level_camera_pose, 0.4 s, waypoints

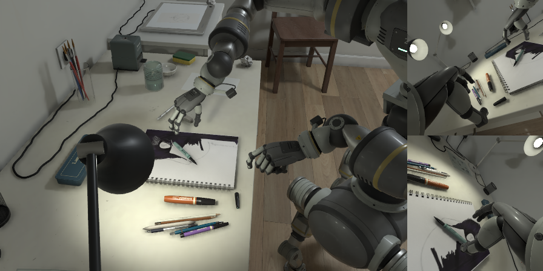R -49 622 851, -14 99 -1, -80 -12 -58, 60, tips 13 3 105, 20 75 106, 5 75 105, -9 34 55, -18 33 49. L 146 594 638, -33 94 9, 94 32 9, 40, tips 13 -3 98, 13 -75 98, 5 -36 62, -8 -34 56, -18 -33 50. Camera 725, 0 61 79, 100 0 0
R488655463486599499420488442060t500500500i500500500m500500500r500500500l500500500 L537648410467594509594532509040t500500500i500500500m500500500r500500500l500500500

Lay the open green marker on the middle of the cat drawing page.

R490645473463593497425469442060t500499500 L540644409459591502591540510040t500499500m500500499
